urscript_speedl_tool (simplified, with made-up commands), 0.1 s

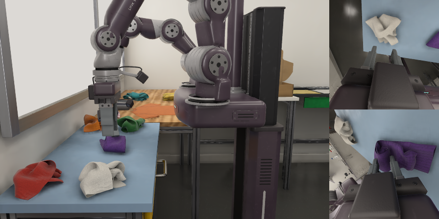R -189 293 987, 27 71 -65, -26 70 67, 34. L -143 184 693, 0 100 0, 0 0 100, 42. Base. Camera 1136, 0 19 98, 100 1 0

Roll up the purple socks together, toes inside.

right: speedl(in_tool([0.006, 0.032, -0.056, -0.29, 0.01, -0.01]), a=5)
right: rq_move(131)
left: speedl(in_tool([0.000, 0.000, 0.000, 0.00, 0.00, 0.00]), a=5)
left: rq_move(140)
set_base([0.000, 0.000, 0.00])
